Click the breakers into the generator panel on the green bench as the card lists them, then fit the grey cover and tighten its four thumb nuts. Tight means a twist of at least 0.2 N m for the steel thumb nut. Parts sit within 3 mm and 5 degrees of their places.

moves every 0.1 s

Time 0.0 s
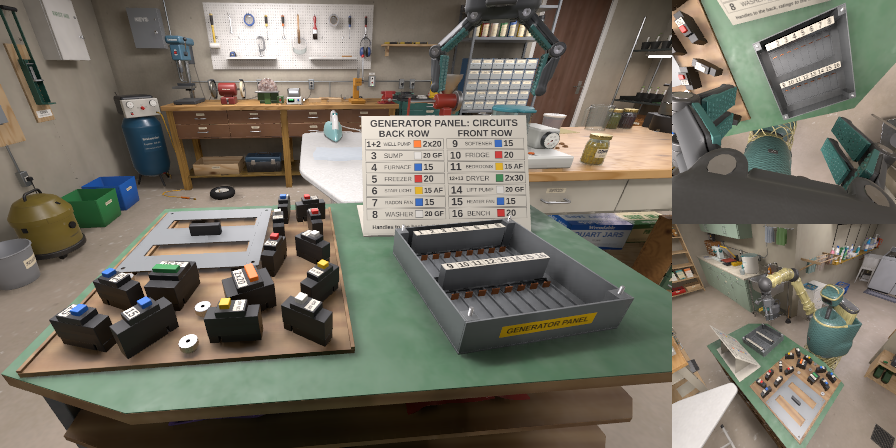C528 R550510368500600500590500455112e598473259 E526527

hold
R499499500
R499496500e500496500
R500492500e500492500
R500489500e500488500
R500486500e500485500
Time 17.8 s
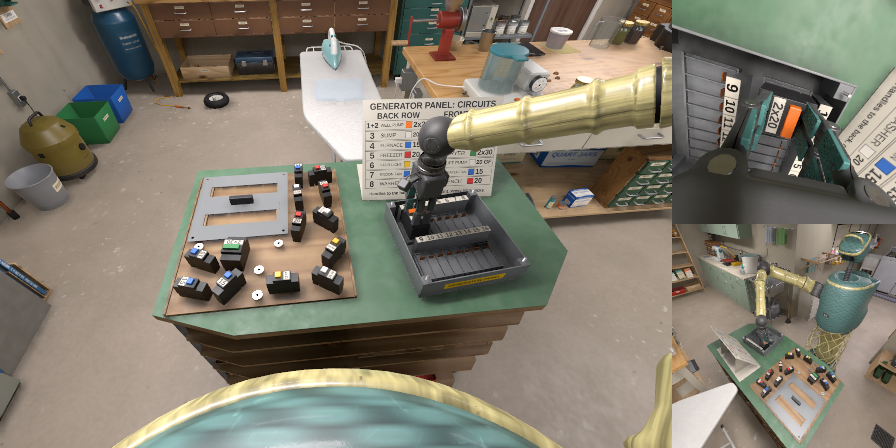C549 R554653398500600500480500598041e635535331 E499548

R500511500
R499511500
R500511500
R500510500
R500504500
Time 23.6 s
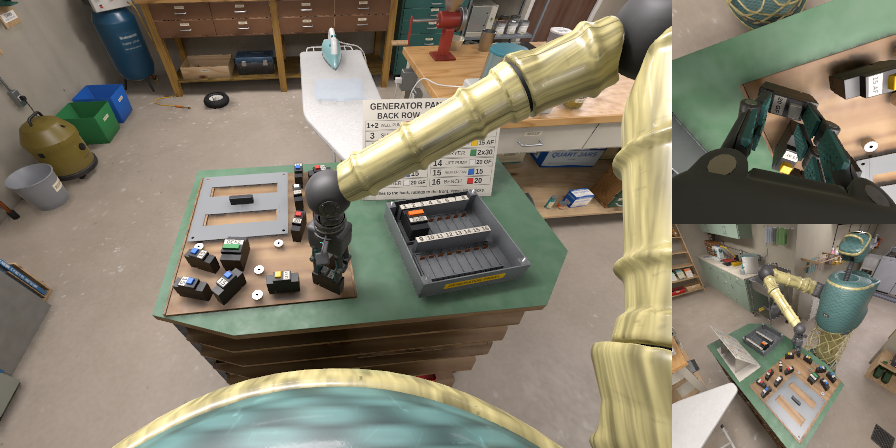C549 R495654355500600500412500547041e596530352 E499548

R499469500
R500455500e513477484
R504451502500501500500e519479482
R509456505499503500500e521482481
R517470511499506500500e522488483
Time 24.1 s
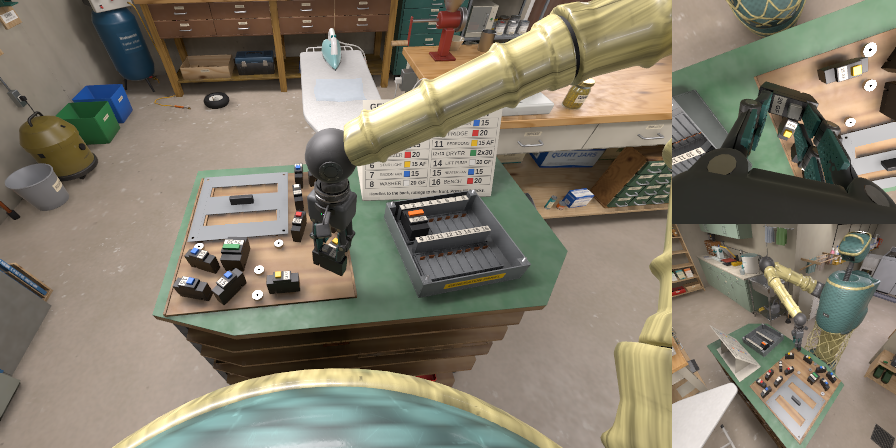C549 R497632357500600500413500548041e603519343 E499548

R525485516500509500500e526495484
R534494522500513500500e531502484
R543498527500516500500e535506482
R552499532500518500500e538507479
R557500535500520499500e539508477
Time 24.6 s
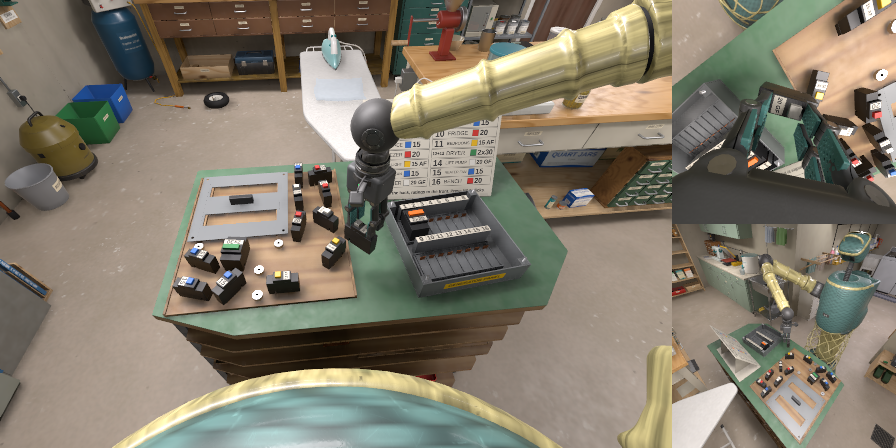C549 R518628370499600500428500570041e622520333 E499548

R559500536500521499500e537510477
R560500538500521499500e534510478
R559501537501521499500e529509480
R556504535501520499500e523509483
R549507530500517499500e517510488
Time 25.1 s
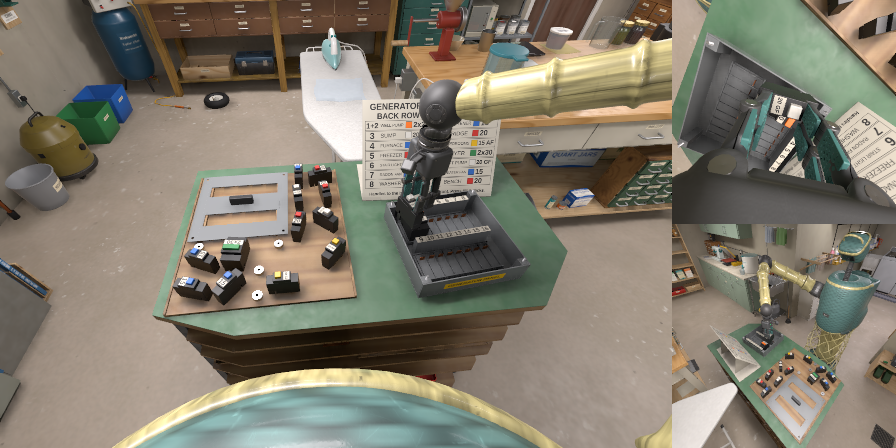C549 R551630390499600500461500592041e640526322 E499548

R540509526500514499500e512510493
R530509520501511499500e508508496
R522508515501508499500
R513506508501505499500
R506503504500503500500
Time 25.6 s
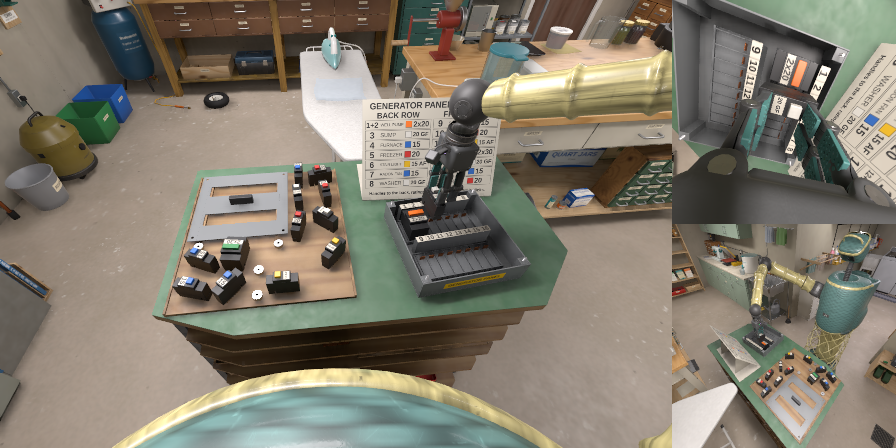C549 R567634400500600500479500598041e644530319 E499548

R502501502
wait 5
R499499499
hold
hold
R499499500
hold
hold
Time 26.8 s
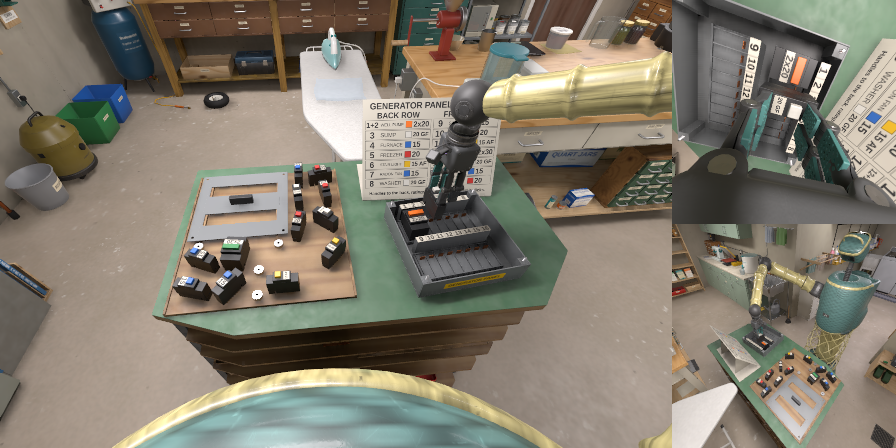C549 R568635400500600500480500598041e644530320 E499548

R499511499500501500500
R499523500
R500529501e499512508
R500528500e500514508
R499524499
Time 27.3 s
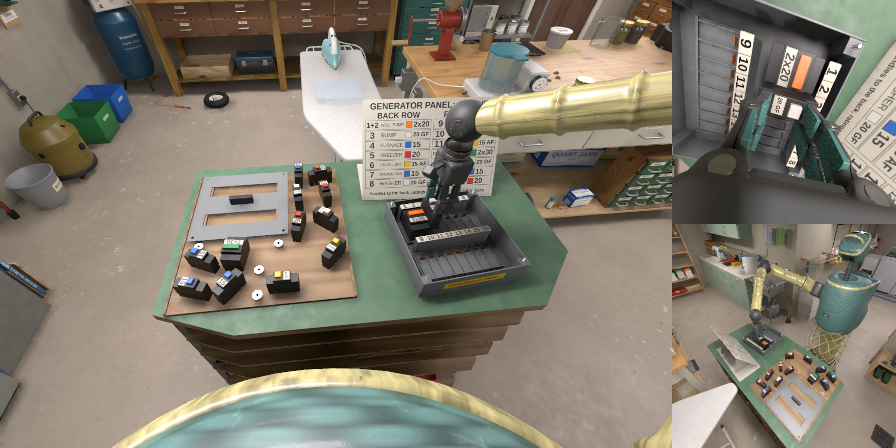C549 R568647400500600499481501598041e643535323 E499548

R499518499
R499514499
R499512500
R499512500
R499511500
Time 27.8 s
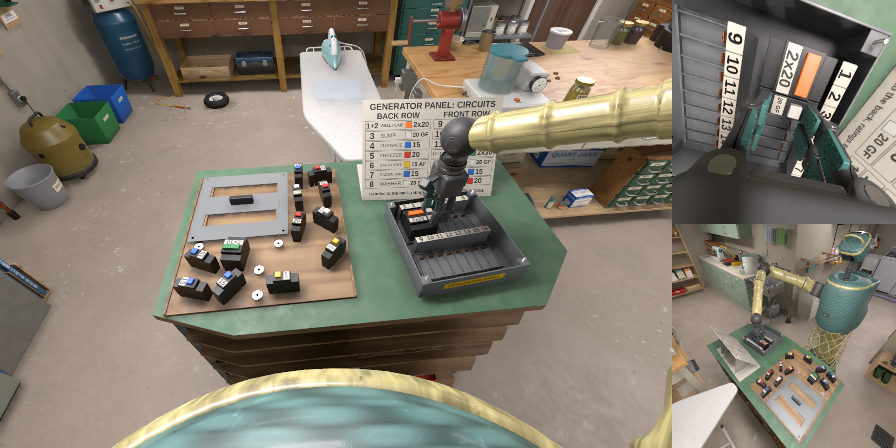C549 R567655401500600500481500598041e642538326 E499548

R499511500500500501500
R500510500
R500504500
R500498500e502502498
R499496500
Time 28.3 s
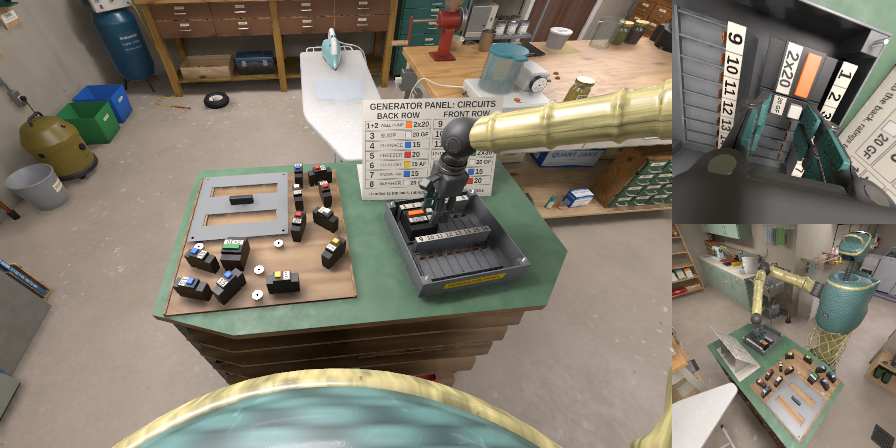C549 R568654400499600499481500598041e642538325 E499548

hold
hold
R499499499
hold
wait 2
R499499499500500500513
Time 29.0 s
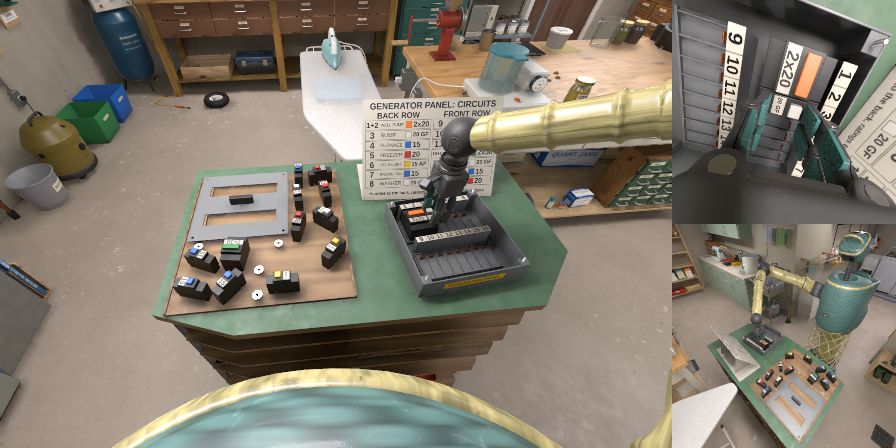C549 R568654400499600500481500598041e642538325 E499548

hold
hold
R500500500
R500497500
R499490501
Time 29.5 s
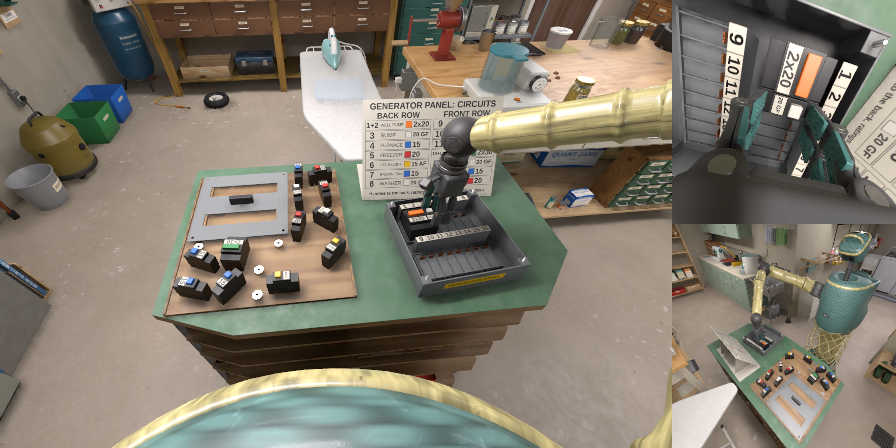C549 R568654400499600500481500598054e643538325 E499548

R496481503
R490473505e497490498
R483472508
R475482512500501500500
R467492516
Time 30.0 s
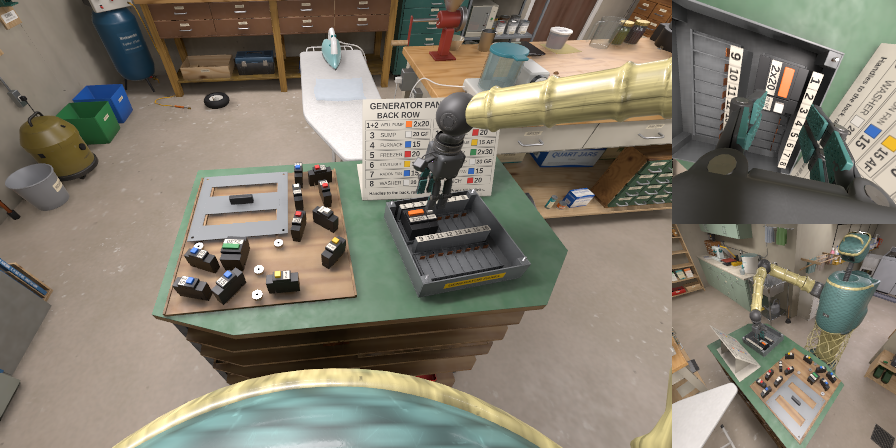C549 R560642404499600500481500598054e638532327 E499548

R458498521500502499500e466499529
R450500525
R443500528500502500500
R438499530e447504535
R436499531501502500500e445507533
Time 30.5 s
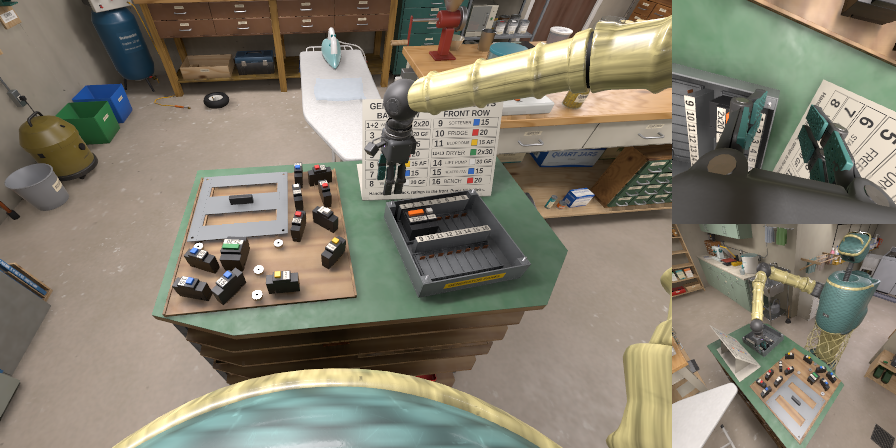C549 R532641418500600499484501599054e613532345 E499548

R437500532501502500500e443508530
R437500532501502500500e441510527
R436500532501502500500e440513524
R436501532501502500500e437516522
R438502531501502500500e439519518
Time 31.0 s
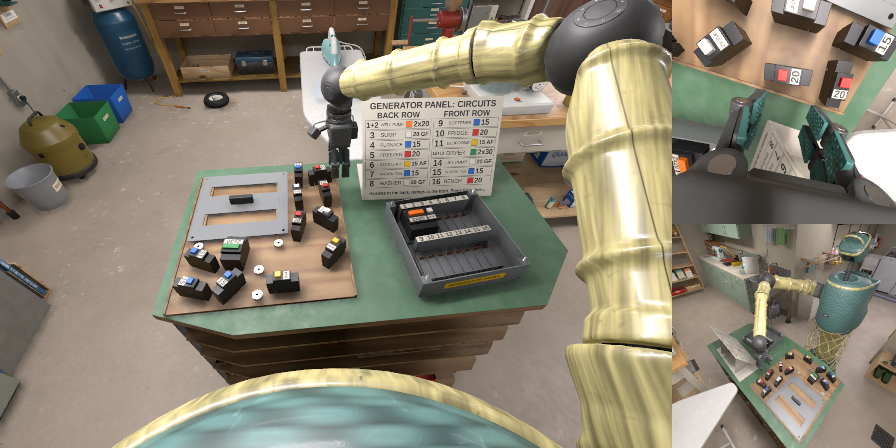C549 R497641435500600499488501599054e579539360 E499548

R441503530502502500500e440522515
R446504527502502501500
R454505523
R463505520501501500500
R472504515
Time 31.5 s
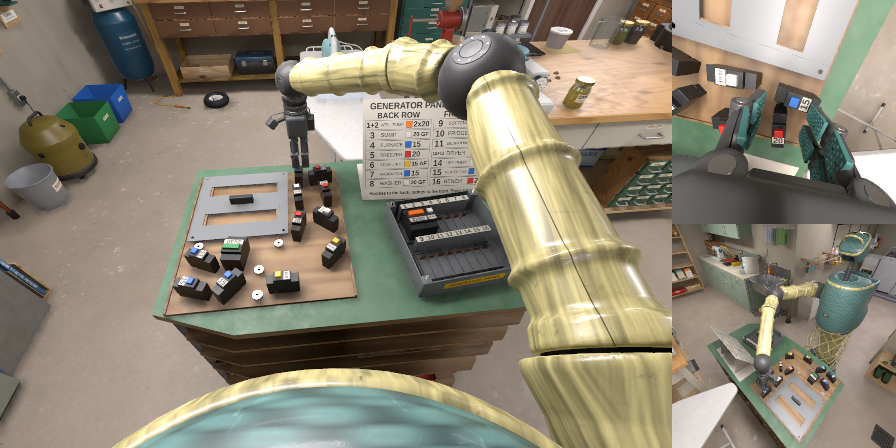C549 R469644449500600499491501600054e548552365 E499548

R481504510
R490502507
R495501504
R499500502501501500500
hold
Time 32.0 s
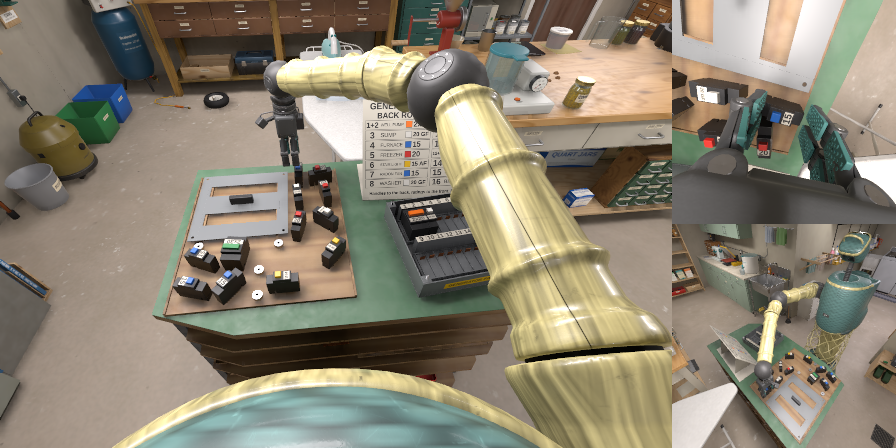C549 R463645452500600499492501600054e540556365 E499548

R500499499
hold
R500504500
R501514501500501500500e502511501
R501522501500502500500
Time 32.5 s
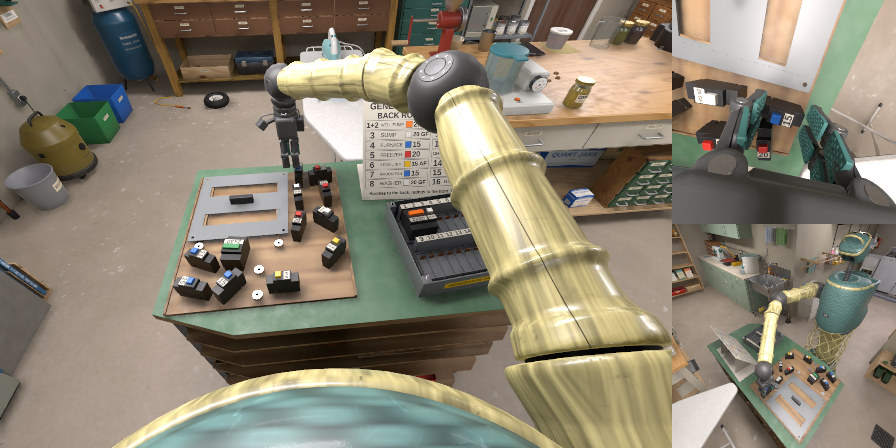C549 R463648452500600500493500600054e541557366 E499548

R501523501
R500517500
R500507499
hold
hold
